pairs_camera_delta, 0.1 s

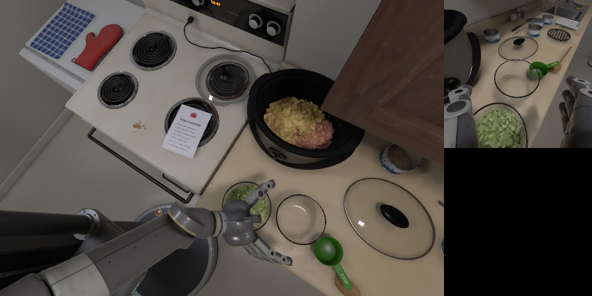R 147 205 664, 86 13 50, 4 95 -31, 152, tips 0 -103 170, 30 101 172, 0 100 172, -30 100 173. Camera 879, -12 -31 -94

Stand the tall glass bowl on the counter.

position x=-14 y=-4 z=-14 rotation rx=-0.1 ry=-0.1 rz=+0.1 thumb thumb_x=+0 thumb_y=+0 thumb_z=+0 index index_x=+0 index_y=+0 index_z=+0 middle middle_x=+0 middle_y=+0 middle_z=+0 ring ring_x=+0 ring_y=+1 ring_z=+0
